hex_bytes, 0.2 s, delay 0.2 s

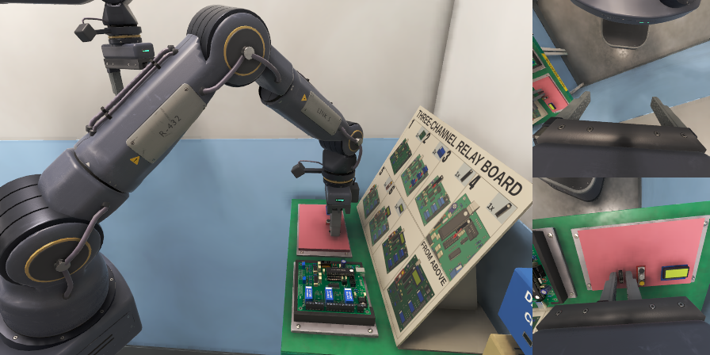R 142 433 620, 0 100 0, 11 0 99, 16. L -289 141 707, 0 100 0, -85 0 52, 110. Base. Camera 460, -2 43 90, 100 4 0

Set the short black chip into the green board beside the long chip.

800800800800800800EE1800800800800800800000800800800
